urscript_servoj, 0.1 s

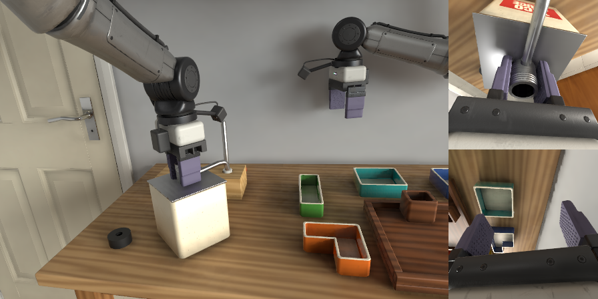R joints -2 13 -31 116 11 -108 -21, 321 -125 183, 0 0 -100, 83 -56 0, 94. L joints 42 58 -89 105 51 -61 -33, 356 315 137, 0 0 -100, -100 2 0, 32. Torso joints 727. Base. Camera -122 543 361, 78 -53 -33, -58 -81 -8
servoj([-0.0292, 0.2289, -0.5379, 2.0304, 0.1890, -1.8794, -0.3616]) # right
rq_move(0) # right
servoj([0.7307, 1.0093, -1.5558, 1.8409, 0.8899, -1.0570, -0.5728]) # left
rq_move(169) # left
set_torso([0.727])
set_base([0.000, 0.000, 0.0000])

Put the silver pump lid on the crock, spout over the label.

servoj([0.7305, 1.0095, -1.5558, 1.8420, 0.8876, -1.0578, -0.5711]) # left
rq_move(136) # left
set_base([0.000, 0.000, -0.0001])
